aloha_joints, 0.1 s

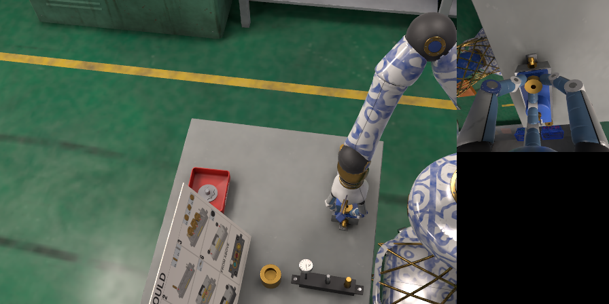R joints 30 37 43 134 -56 30 98, 378 46 71, -1 -1 -100, 77 -63 0, 24, tips 0 -20 146, 19 11 146, -15 9 146. Torso joints 582. Base. Camera 417 793 1558, 17 -50 -85, -98 -19 -9
[0.522, 0.644, 0.750, 2.341, -0.979, 0.522, 1.719, 0.17, 0.000, -0.020, 0.146, 0.019, 0.011, 0.146, -0.015, 0.009, 0.146, 0.582, 0.000, 0.000, 0.000]

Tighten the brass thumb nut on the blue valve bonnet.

[0.438, 0.604, 0.653, 2.346, -0.892, 0.464, 2.125, 0.06, 0.000, -0.012, 0.143, 0.006, 0.007, 0.141, -0.006, 0.003, 0.141, 0.582, 0.000, 0.000, 0.000]
